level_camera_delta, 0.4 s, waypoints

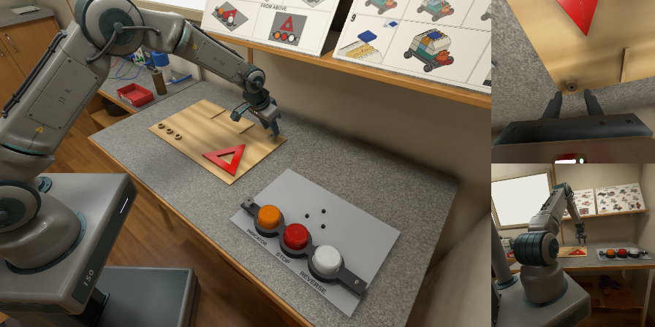R 61 519 723, 30 93 22, -59 0 81, 42. Base. Camera 1355, -3 68 73, 100 5 0

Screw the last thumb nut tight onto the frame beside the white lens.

R500527498499500500500 B500500500
